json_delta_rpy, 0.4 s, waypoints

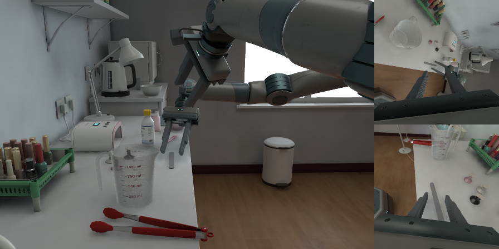R 723 199 719, -18 70 -69, 97 24 0, 55. L 557 378 954, 63 -41 -65, 60 -27 75, 55. Camera 133 1058 1071, 51 -83 -25, -85 -52 0

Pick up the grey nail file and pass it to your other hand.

{"right": {"position": {"x": 1.9, "y": 1.3, "z": -23.7}, "rotation": {"roll": 0.0, "pitch": -0.1, "yaw": 0.0}}}
